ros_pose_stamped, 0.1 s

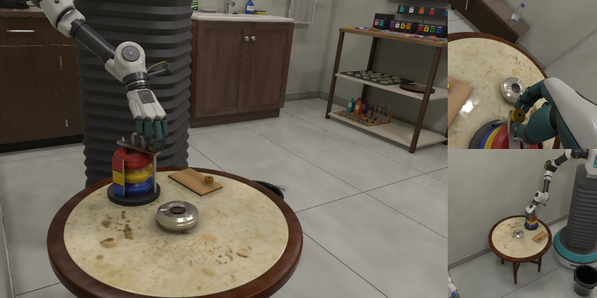R 239 -509 657, 0 0 -100, 74 -67 0, 21, tips 15 28 125, 24 64 126, 7 64 126, -10 41 66, -22 39 59. Base. Camera 582 -1371 1030, -17 91 -38, 98 21 6
pose: {position: {x: 0.2392, y: -0.5091, z: 0.6571}, orientation: {x: 0.913, y: 0.408, z: -0.001, w: 0.002}}
gripper: {position: 0.0213}
thumb: {thumb_x: 0.0146, thumb_y: 0.0277, thumb_z: 0.1246}
index: {index_x: 0.0244, index_y: 0.0637, index_z: 0.1260}
middle: {middle_x: 0.0066, middle_y: 0.0643, middle_z: 0.1256}
ring: {ring_x: -0.0100, ring_y: 0.0406, ring_z: 0.0656}
little: {little_x: -0.0216, little_y: 0.0390, little_z: 0.0595}
base: {forward: 0.0000, left: 0.0000, turn_left: 0.000}

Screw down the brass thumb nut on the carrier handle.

pose: {position: {x: 0.2392, y: -0.5087, z: 0.6567}, orientation: {x: 0.936, y: 0.351, z: 0.000, w: 0.002}}
gripper: {position: 0.0063}
thumb: {thumb_x: 0.0156, thumb_y: 0.0347, thumb_z: 0.1226}
index: {index_x: 0.0234, index_y: 0.0597, index_z: 0.1240}
middle: {middle_x: 0.0066, middle_y: 0.0613, middle_z: 0.1236}
ring: {ring_x: -0.0100, ring_y: 0.0406, ring_z: 0.0646}
little: {little_x: -0.0206, little_y: 0.0390, little_z: 0.0584}
base: {forward: 0.0000, left: 0.0003, turn_left: 0.000}
